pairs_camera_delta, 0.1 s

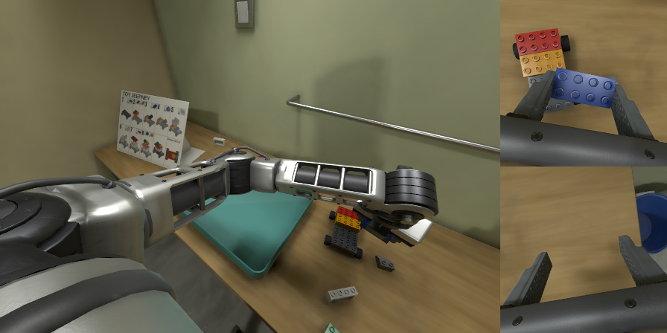R 518 266 265, 24 50 83, 82 35 -45, 78. L 308 147 421, 37 51 78, 64 48 -61, 62. Base. Head 35 38. Camera 1245, 0 -79 -62

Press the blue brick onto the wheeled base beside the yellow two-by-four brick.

L: position x=-13 y=-5 z=+11 rotation rx=+0.0 ry=-7.1 rz=-5.6 grip=-10 | base forward=+0 left=+0 turn_left=+0.0
